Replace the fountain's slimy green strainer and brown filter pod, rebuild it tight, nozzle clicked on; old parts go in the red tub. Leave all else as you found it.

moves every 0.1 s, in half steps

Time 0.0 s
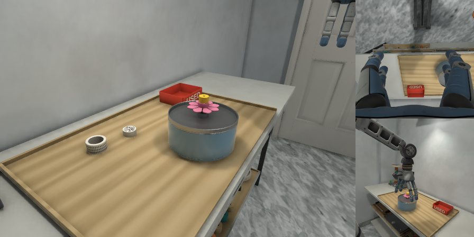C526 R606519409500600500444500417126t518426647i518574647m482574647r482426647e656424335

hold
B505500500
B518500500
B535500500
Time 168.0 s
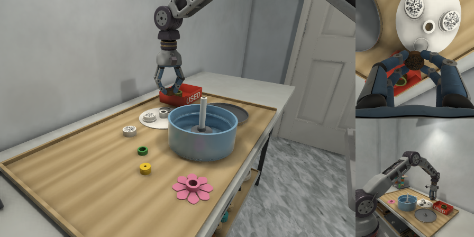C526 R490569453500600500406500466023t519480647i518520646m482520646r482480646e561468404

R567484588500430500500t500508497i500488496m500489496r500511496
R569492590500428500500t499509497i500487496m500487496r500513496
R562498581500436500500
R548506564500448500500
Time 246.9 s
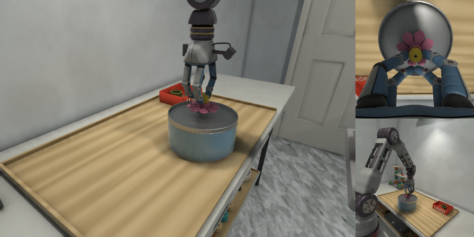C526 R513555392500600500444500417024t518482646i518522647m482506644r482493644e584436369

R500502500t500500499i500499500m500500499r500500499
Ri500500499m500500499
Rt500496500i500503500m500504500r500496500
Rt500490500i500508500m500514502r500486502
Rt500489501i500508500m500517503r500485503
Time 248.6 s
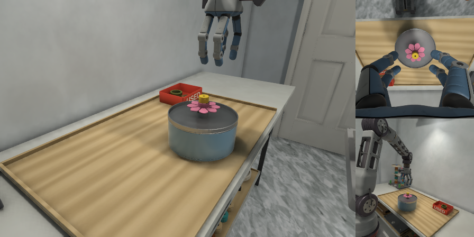C526 R523527384500600501444501417067t518458647i518541646m482541647r482458646e607427361

R511498493
R504510498
hold
R500502500
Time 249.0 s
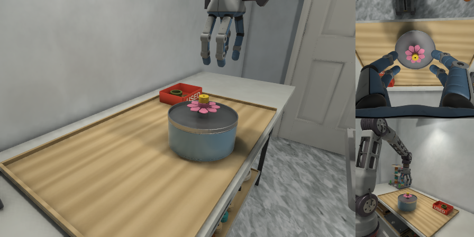C526 R525527383500600501444501417069t518457647i518543646m482542646r482457646e608427360

hold
hold
hold
hold
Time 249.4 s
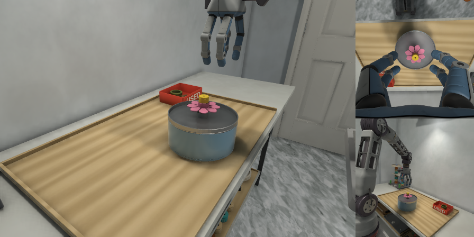C526 R525527383500600500444501417069t518457647i518543646m482542646r482457646e608427360

hold
hold
hold
hold
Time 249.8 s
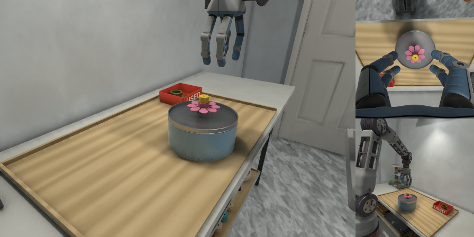C526 R525527383500600500444501417069t518457647i518543646m482542646r482457646e608427360

done
